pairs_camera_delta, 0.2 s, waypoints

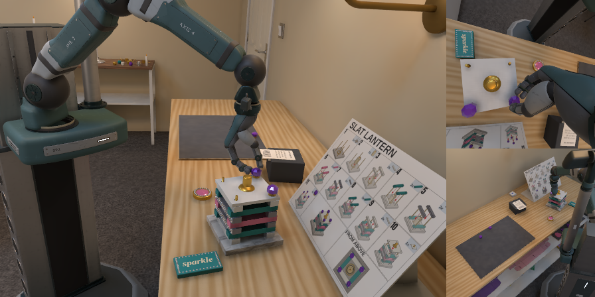R 76 45 889, 50 87 6, -73 38 56, 22, tips 15 29 125, 22 65 125, 4 66 125. Base. Camera 545, 5 -92 -39

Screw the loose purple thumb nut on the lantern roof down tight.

position x=+2 y=+4 z=-1 rotation rx=+0.0 ry=+0.1 rz=+0.0 grip=-11 thumb thumb_x=+0 thumb_y=+6 thumb_z=+0 index index_x=+0 index_y=-5 index_z=+0 middle middle_x=+0 middle_y=-6 middle_z=+0 | base forward=+0 left=+0 turn_left=+0.0
